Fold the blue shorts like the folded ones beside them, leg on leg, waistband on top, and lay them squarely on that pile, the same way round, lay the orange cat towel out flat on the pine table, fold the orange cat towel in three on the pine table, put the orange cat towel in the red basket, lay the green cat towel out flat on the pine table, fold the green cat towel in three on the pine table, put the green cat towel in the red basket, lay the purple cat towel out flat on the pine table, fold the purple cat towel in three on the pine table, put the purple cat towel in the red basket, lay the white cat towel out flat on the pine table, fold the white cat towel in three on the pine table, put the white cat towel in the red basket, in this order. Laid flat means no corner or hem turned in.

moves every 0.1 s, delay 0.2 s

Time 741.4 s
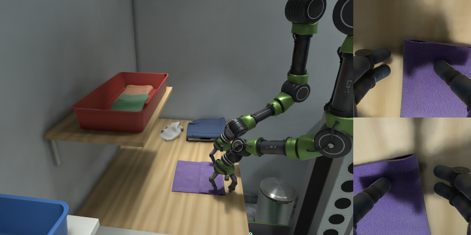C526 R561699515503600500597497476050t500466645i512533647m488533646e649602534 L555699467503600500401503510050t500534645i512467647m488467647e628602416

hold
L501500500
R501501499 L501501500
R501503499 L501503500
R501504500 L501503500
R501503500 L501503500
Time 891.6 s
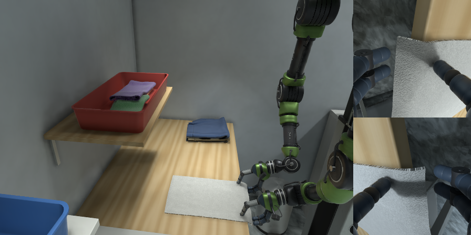C526 R584706479442581508579558482050t500466646i512533646m488533646e636600521 L577706430442581508419442504050t500534646i512467646m488467646e616601374

R493502501501500507500 L493502501501500508500
R495501501501500504500 L495501501
hold
hold
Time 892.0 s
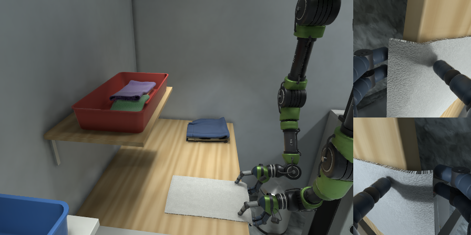C526 R581707479432573509571568483050t500466646i512533646m488533646e634601510 L574707431432573510427431503050t500534646i512467646m488467646e617602385

hold
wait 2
R500498499t500505500i500495500m500495500 L501498500t500494499i500505500m500505500
R500497499 L502497499
R501496499t500505500i500495500 L503496499m500505500
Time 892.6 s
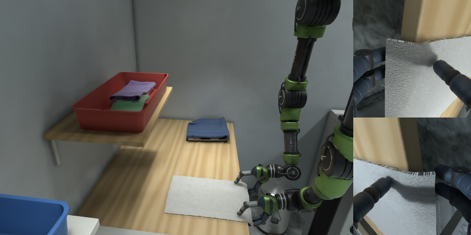C526 R581707479432572509571569483050t500466646i512533646m488533646e634602509 L574707431431572509428431503050t500534646i512467646m488467646e618602387

R502496499t500506500i500495500m500495500 L503496499t500495500i500505500m500505500
R502496499t500506500i500495500m500495500 L503496499i500505500m500505500
R502496499t500506500i500495500 L504496499t500496500i500505500m500505500
R503496499t500506500i500495500m500496500 L504496499t500496500i500505500m500505500
